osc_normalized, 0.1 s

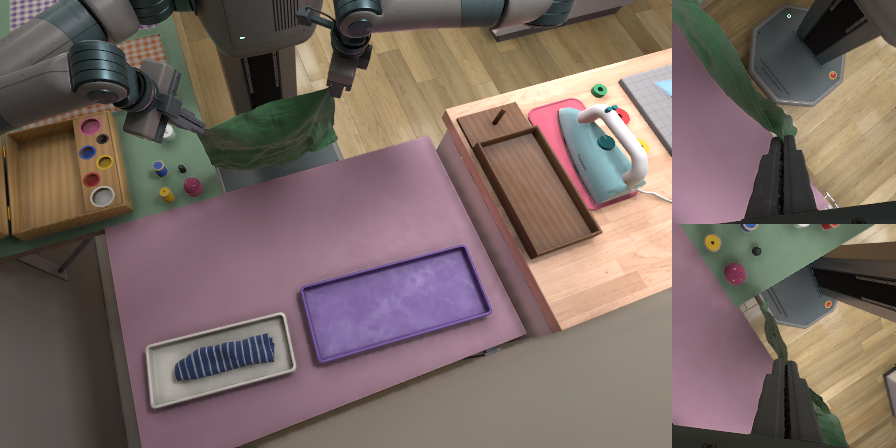R 348 -222 286, -18 35 -92, -75 56 36, 2. L 351 84 287, -19 0 -98, -84 51 17, 2. Base. Camera 896 -167 1019, -32 18 -93, 35 94 6

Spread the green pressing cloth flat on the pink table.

[0.025, -0.003, -0.105, 0.001, 0.023, -0.015, 0.96, 0.030, 0.004, -0.103, 0.008, 0.022, 0.010, 1.00, 0.000, 0.000, 0.000]
